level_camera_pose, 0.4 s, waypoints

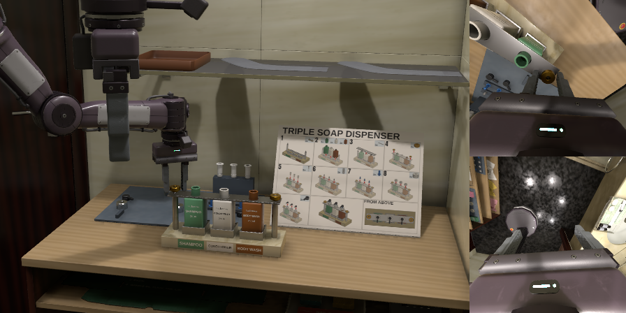R -129 185 725, 0 100 0, 16 0 -99, 110. L -155 566 1674, -1 100 0, -94 0 -33, 37. Base. Camera 721, 0 28 96, 100 -1 0
R468546431500600500516500401110 L461641669499600500406500467037 B500500500

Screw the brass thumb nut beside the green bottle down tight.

L461641669500600500462500408037
